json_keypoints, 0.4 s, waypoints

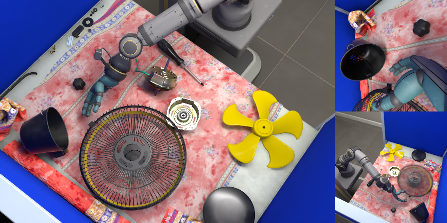R -15 -647 79, 39 -92 -5, -52 -17 -84, 69, tips 13 -1 105, 18 80 105, 3 80 105. Camera 365 -810 1065, -20 28 -94, 78 62 2
{"arm": {"points": [-62.0, -537.0, 85.6, 7.9, -639.5, 116.7, -38.1, -655.0, 42.2], "thumb": [12.7, -1.5, 104.6], "index": [17.8, 79.9, 105.4], "middle": [3.5, 80.3, 105.0]}}

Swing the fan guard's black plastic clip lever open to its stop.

{"arm": {"points": [-38.7, -551.8, 82.0, 31.0, -654.5, 112.9, -14.7, -669.8, 39.0], "thumb": [12.6, -1.1, 104.5], "index": [17.8, 79.6, 105.4], "middle": [3.5, 79.8, 105.0]}}
